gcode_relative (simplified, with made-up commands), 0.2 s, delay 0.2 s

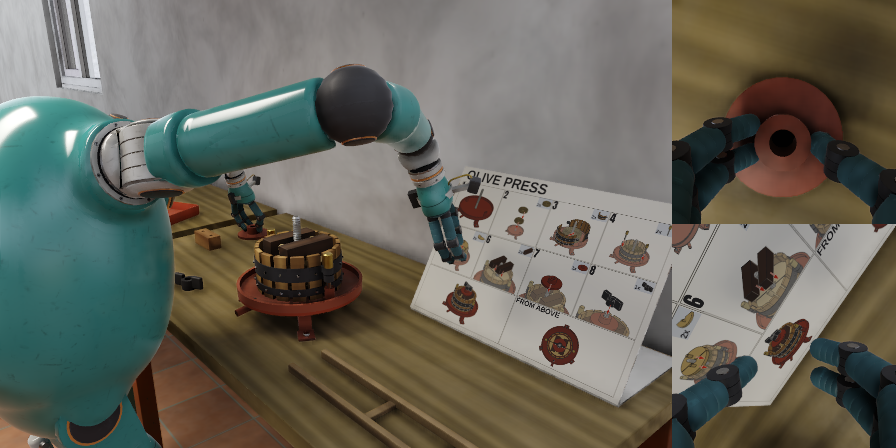R 460 -504 975, 35 -20 -91, -89 -37 -26, 37, tips 0 -28 145, 12 26 147, -12 27 147. L 664 264 830, 31 0 -95, -2 -100 0, 33, tips 0 26 145, 12 -25 147, -12 -24 147. Base. Camera -457 -962 1338, 74 60 -30, 62 -78 -3

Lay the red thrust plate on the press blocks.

T1 G91 G1 X0.0 Y0.0 Z0.0 A0.0 B0.0 C0.0 S37.1
T2 G91 G1 X-0.2 Y-0.4 Z3.1 A0.0 B0.0 C0.0 S13.8
T2 M100 (thumb) 0.0 -4.4 -3.0
T2 M100 (index) 0.0 3.6 -1.9
T2 M100 (middle) 0.0 4.1 -1.9
